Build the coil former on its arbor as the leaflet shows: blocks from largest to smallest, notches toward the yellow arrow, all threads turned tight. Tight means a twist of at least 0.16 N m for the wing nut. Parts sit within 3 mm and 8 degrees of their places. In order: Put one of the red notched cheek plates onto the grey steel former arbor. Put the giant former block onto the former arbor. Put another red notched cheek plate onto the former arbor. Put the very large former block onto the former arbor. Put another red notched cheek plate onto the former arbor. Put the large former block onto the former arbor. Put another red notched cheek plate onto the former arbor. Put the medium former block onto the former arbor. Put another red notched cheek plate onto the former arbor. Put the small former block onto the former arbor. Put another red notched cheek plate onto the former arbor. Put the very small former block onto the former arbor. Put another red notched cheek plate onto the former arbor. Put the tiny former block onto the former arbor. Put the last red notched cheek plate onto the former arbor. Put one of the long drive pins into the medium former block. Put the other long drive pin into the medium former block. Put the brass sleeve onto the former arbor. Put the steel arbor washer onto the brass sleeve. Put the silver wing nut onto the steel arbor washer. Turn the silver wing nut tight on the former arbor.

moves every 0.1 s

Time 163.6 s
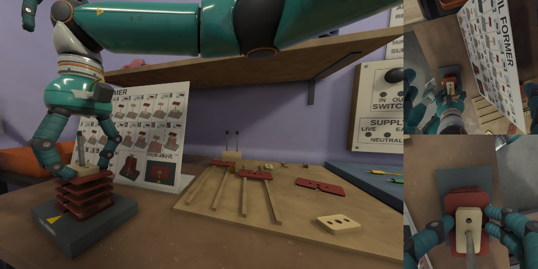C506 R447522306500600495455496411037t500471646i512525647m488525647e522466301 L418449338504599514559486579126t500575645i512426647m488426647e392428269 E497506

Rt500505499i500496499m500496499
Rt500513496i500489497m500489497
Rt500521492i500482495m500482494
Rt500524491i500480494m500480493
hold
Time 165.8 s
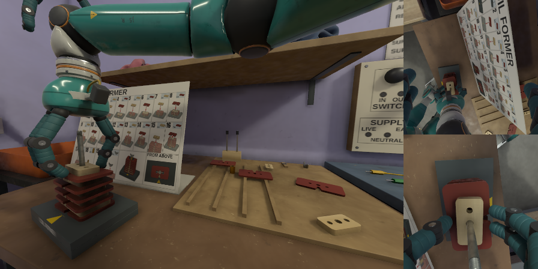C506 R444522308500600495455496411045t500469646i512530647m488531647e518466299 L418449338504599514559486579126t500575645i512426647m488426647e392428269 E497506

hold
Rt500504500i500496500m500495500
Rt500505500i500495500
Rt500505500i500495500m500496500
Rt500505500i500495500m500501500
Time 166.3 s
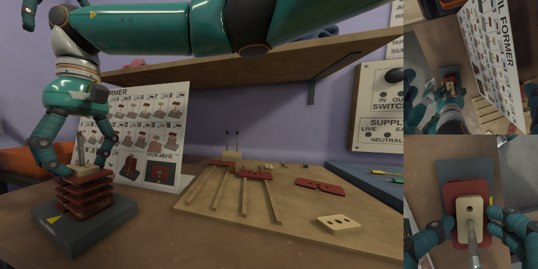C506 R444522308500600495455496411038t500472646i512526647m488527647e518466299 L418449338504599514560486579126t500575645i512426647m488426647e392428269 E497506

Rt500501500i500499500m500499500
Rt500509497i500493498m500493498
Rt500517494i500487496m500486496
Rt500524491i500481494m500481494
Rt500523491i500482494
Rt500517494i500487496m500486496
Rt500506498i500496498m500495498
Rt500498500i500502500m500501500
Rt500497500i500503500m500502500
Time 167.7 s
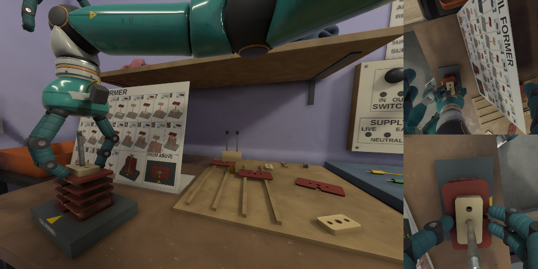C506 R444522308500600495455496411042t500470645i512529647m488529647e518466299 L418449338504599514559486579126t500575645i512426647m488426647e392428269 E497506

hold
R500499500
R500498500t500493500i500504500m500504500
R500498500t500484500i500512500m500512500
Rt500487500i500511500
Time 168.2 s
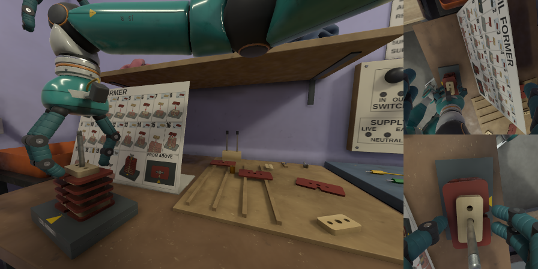C506 R444521308500600495455496411059t500459646i512536647m488536647e518466299 L418449338504599514559486579126t500575645i512426647m488426647e392428269 E497506

Rt500494500
Rt500501500
hold
hold
R500503501
R500507501
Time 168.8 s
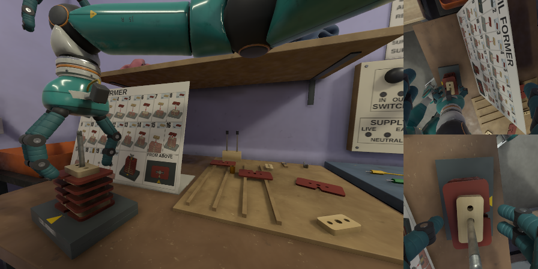C506 R444522308500600495455496411066t500458646i512541647m488541647e518466299 L418449338504599514559486579126t500575645i512426647m488426647e392428269 E497506

R500509500
R500508500
hold
hold
R500500500t500504500i500496500m500496500
Rt500505500i500495500m500495500
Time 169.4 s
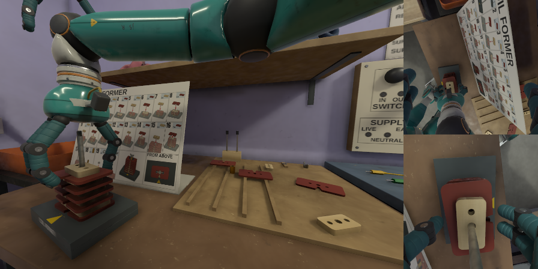C506 R444525308500600495455496411065t500459646i512540647m488540647e518468299 L418449338504599514559486579126t500575645i512426647m488426647e392428269 E497506

Rt500505500i500495500m500495500
Rt500505500i500495500m500495500
Ri500497500m500497500
Rt500510498i500493499m500493499
Rt500509498
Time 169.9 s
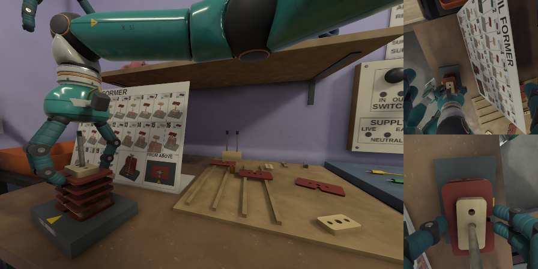C506 R444525308500600495455496411052t500465645i512534647m488535647e518468299 L418449338504599514559486579126t500575645i512426647m488426647e392428269 E497506

Rt500502500i500498500m500498500
Rt500497500i500502500m500501500
Rt500496500i500503500m500503500
Rt500496500i500505500m500504500
Rt500496500m500504500
Ri500503500
Ri500502500
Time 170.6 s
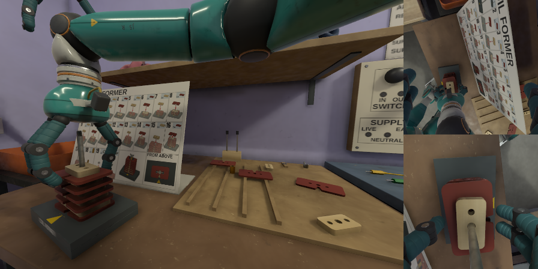C506 R444525308500600495455496411063t500459646i512539647m488540647e518468299 L418449338504599514559486579126t500575645i512426647m488426647e392428269 E497506

hold
R500497500
R500494500
R500493500
R500493500
hold
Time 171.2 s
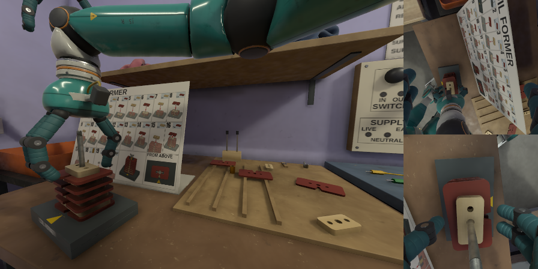C506 R444522308500600495455496411064t500459646i512540647m488540647e518466299 L418449338504599514559486579126t500575645i512426647m488426647e392428269 E497506

hold
hold
R503493499
R509485496
R524481490
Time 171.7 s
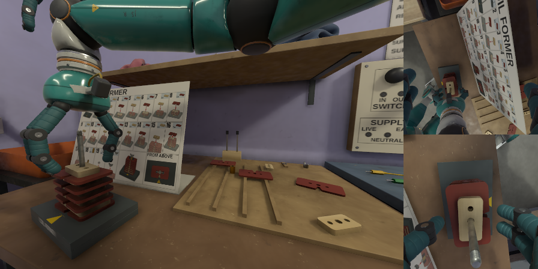C506 R446518308500600495455496411064t500459646i512540647m488540647e520464300 L418449338504599514559486579126t500575645i512426647m488426647e392428269 E497506

R537482485500498500500m500501500
R541490490500489500500
R538499499500478501500
R533506507500471502500
R531510511500468502500
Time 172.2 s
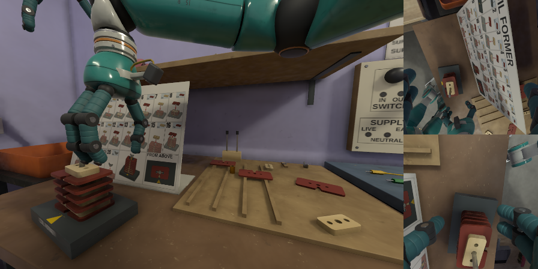C506 R465515305500600496482496402064t500459646i512540647m488540647e540463307 L418449338504599514559486579126t500575645i512426647m488426647e392428269 E497506

R531512513500467501500
R530512513501466501500
R530512513501466502500
R530512513501466502500
R530512514501466501500
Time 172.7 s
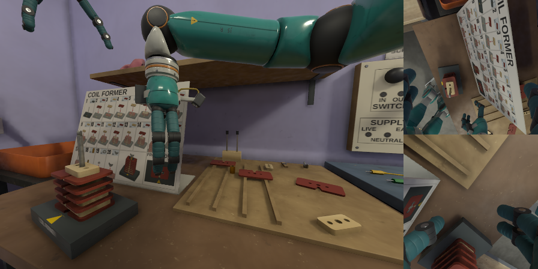C506 R480521311500600496538497407064t500459646i512540647m488540647e556469309 L418449338504599514559486579126t500575645i512426647m488426647e392428269 E497506

R530512514501466501500
R530512513500467501500
R530512513501467502500
R530512513501466502500
R530512514501466501500
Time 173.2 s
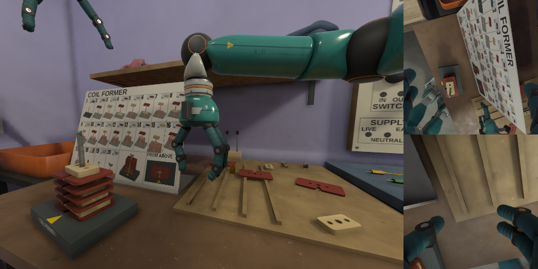C506 R498528319500600497588499453064t500459646i512540647m488540647e572474307 L418449338504599514559486579126t500575645i512426647m488426647e392428269 E497506

R530510515501466501500
R529509515501466501500
R529508516501466501500
R529506517501466501500
R528505519501466501500e520497493
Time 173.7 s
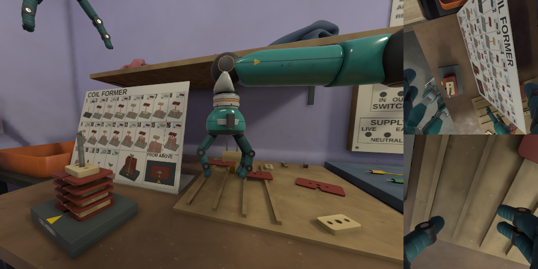C506 R514533327500600498599500515064t500459646i512540647m488540647e585476304 L418449338504599514559486579126t500575645i512426647m488426647e392428269 E497506

R528504520501466501500
R528502520501466501500
R528501521501466501500
R527501521501466500500
R527501522501466500500
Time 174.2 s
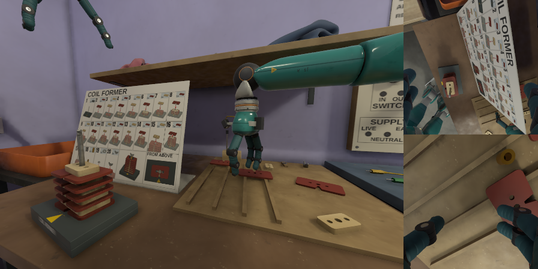C506 R530533338500600499571501571064t500459646i512540647m488540647e594475300 L418448338504599514560486579126t500575645i512426647m488426647e392428269 E497506

R526500522502467501500
R524500520502470501500
R518501516501479500500
R511503511500488500500
R505503506500494500500
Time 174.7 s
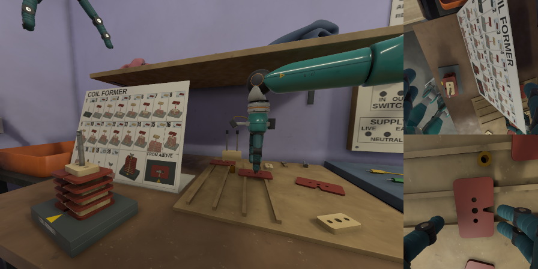C506 R541534348500600500532500595064t500459646i512540647m488540647e597475298 L418448338504599514559486579126t500575645i512426647m488426647e392428269 E497506

R501501502
hold
hold
R499505500
R499511501
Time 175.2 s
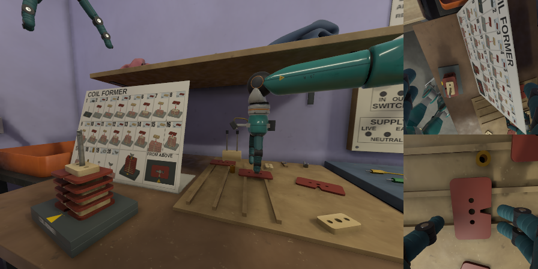C506 R541536348500600500531500595064t500459646i512540647m488540647e597476298 L418448338504599514559486579126t500575645i512426647m488426647e392428269 E497506

R499515501
R499515502
R500512501
R500509500
hold
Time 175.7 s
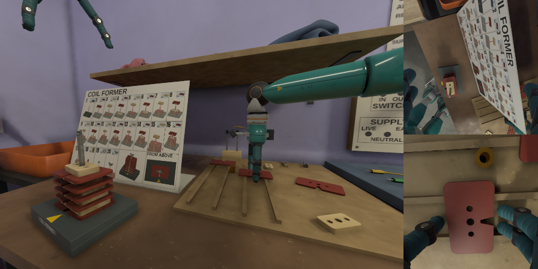C506 R541542349500600500531500595064t500459646i512540647m488540647e596479299 L418448338504599514560486579126t500575645i512426647m488426647e392428269 E497506

R500502500
Ri500501500
Rt500505500i500495500m500495500
hold
Rt500505500i500495500m500495500
Rt500505500i500495500m500495500
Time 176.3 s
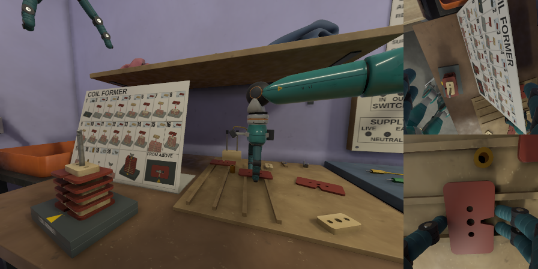C506 R541542349500600501531499595056t500463646i512536647m488538646e596479299 L418448338504599514560486579126t500575645i512426647m488426647e392428270 E497506

Rt500505500i500495500m500495500
Rt500502500i500495500m500495500
Rt500499500i500499500m500495500
Rt500509498i500494499m500494499
Rt500519495i500487497m500489498
Rt500526492i500482496m500483496
Rt500523493i500481496m500482497
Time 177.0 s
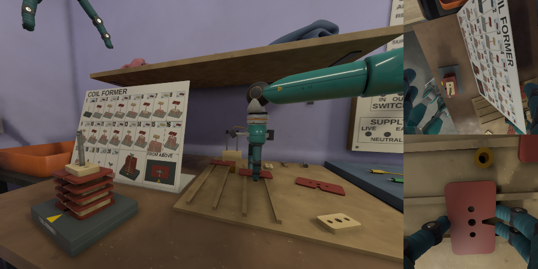C506 R541542349500600501531499595050t500468645i512535646m488535646e596479299 L418448338504599514559486579126t500575645i512426647m488426647e392428269 E497506

Rt500523493i500480496m500481496
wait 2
R500493499
R499485499499501500500
R495478496500506500500
R490478491500512500500e500487500
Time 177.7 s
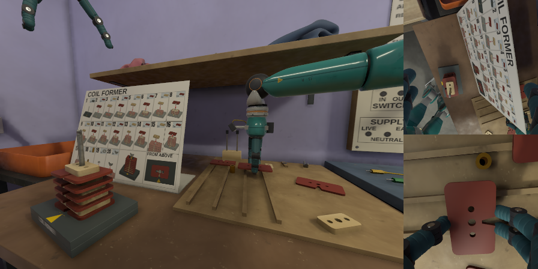C506 R539535348500600500536500593050t500468645i512535646m488535646e596477299 L418448338504599514559486579126t500575645i512426647m488426647e392428269 E497506

R482485484499521500500
R476494478499529499500
R473500476499532499500
R473500476499533500500
R473499476499533500500
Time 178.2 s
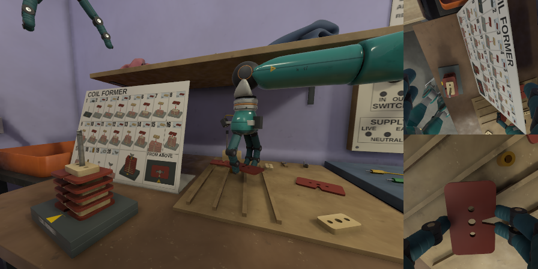C506 R526533336500600500580500560050t500468645i512535646m488535646e593475301 L418448338504599514560486579126t500575645i512426647m488426647e392428269 E497506

R472498477499534499500
R472497479499534499500
R472496480500534500500
R472493482500533500500
R471491484499533500500
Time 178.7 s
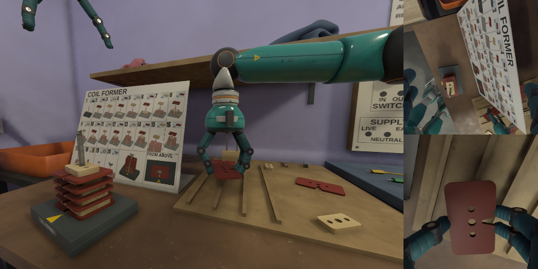C506 R510530325500600500600500502050t500468645i512535646m488535646e584475304 L418448338504599514559486579126t500575645i512426647m488426647e392428269 E497506

R471489486499533500500
R471487488499533499500
R470484490499534499500
R470482492500533500500
R470481493500533500500
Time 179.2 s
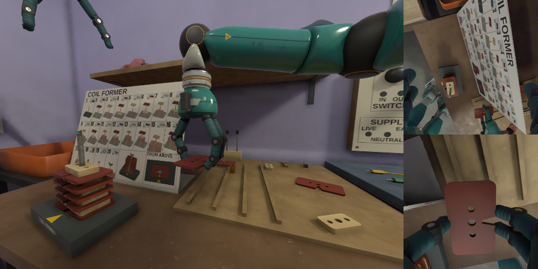C506 R494522320500600500583500444050t500468645i512535646m488535646e570471308 L418448338504599514559486579126t500575645i512426647m488426647e392428269 E497506

R470480494499534499500
R470480495499534499500
R470480496500533500500
R470479495500533500500
R470479495500533500500
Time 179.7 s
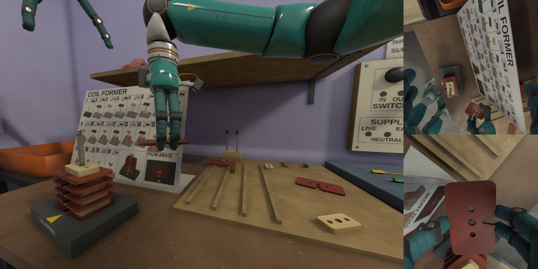C506 R479512317500600500539500408050t500468645i512535646m488535646e553464308 L418448338504599514559486579126t500575645i512426647m488426647e392428269 E497506

R469480495500533500500
R469480495499533499500
R470481495499533499500
R470483494500532500500
R470487493500530500500
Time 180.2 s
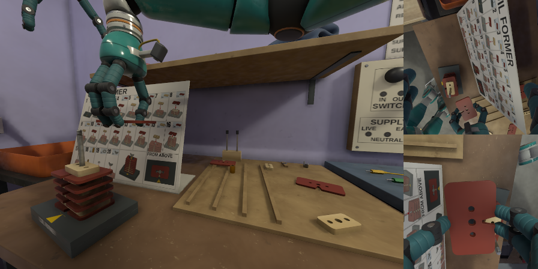C506 R463502314500600500479500402050t500468645i512535646m488535646e536457305 L418448338504599514559486579126t500575645i512426647m488426647e392428269 E497506

R470491492500526500500
R469495490500516500500
R468498489
R472500490
R480502492
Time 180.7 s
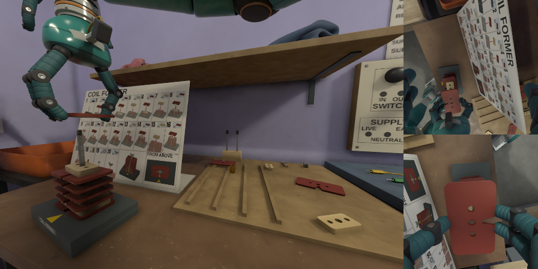C506 R445499309500600500455500411050t500468645i512535646m488535646e519454297 L418448338504599514559486579126t500575645i512426647m488426647e392428269 E497506

R490502496
hold
hold
hold
R501505500499500500500
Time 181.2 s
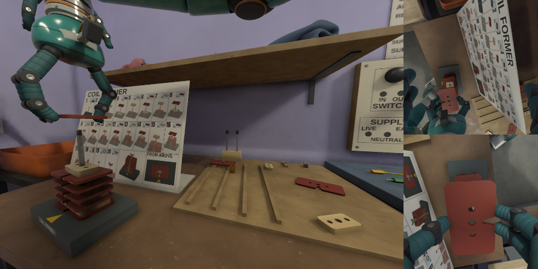C506 R444499309499600500455500411050t500468645i512535646m488535646e517454296 L418448338504599514560486579126t500575645i512426647m488426647e392428269 E497506

R501511501498500500500
R501513501
R501511500
R500509500
R500509500
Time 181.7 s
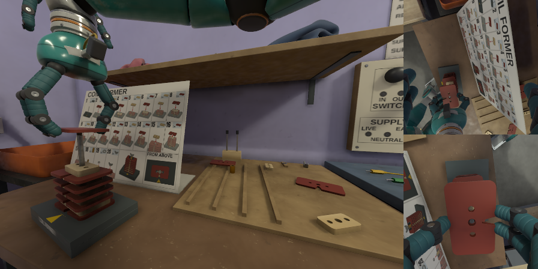C506 R444505309499600498455498411050t500468645i512535646m488535646e518457297 L418448338504599514559486579126t500575645i512426647m488426647e392428269 E497506

R500509500500500499500
R500508500
hold
R500501500
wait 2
R500505500
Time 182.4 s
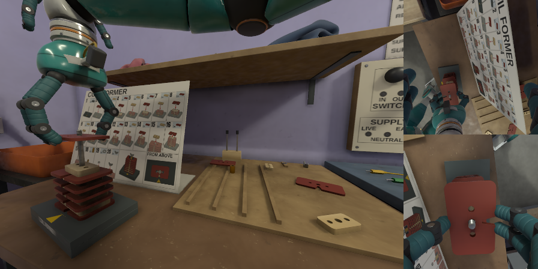C506 R444508309500600498455499411050t500468645i512535646m488535646e517459298 L418448338504599514559486579126t500575645i512426647m488426647e392428269 E497506

R500511500
R500517500
R500520500
R500519500
R500516500
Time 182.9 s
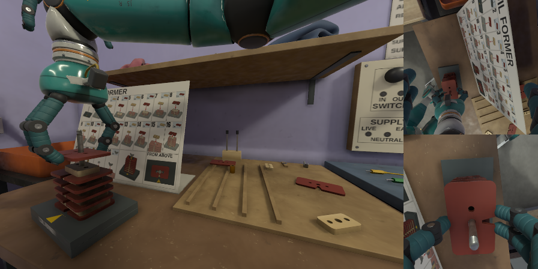C506 R444517309500600498455499411050t500468645i512535646m488535646e518463299 L418448338504599514559486579126t500575645i512426647m488426647e392428269 E497506

R500511500
R500507500t500517496i500485497m500486497
R500504500t500506499i500495499m500495499
Rt500499500i500501500m500501500
Rt500498500i500502500m500502500
